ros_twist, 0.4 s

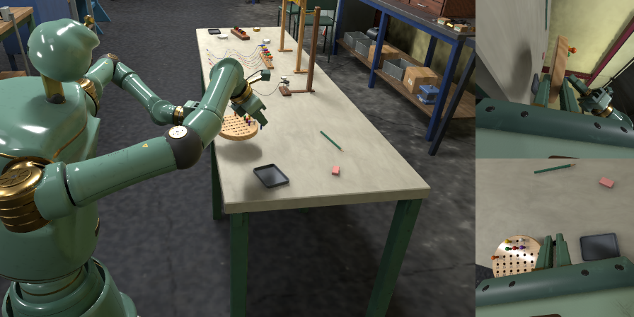R 654 155 141, 53 27 -80, 37 -93 -7, 7. L 538 272 77, 91 -41 -4, 1 -7 100, 17. Camera 440 -886 668, 11 84 -53, 99 -13 1

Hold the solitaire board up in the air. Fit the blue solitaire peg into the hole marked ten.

right_twist: {linear: {x: -0.047, y: 0.096, z: 0.044}, angular: {x: 0.11, y: 0.03, z: -0.14}}
right_gripper: {position: 0.000}
left_twist: {linear: {x: 0.049, y: -0.104, z: 0.044}, angular: {x: 0.08, y: 0.01, z: -0.04}}
left_gripper: {position: 0.000}
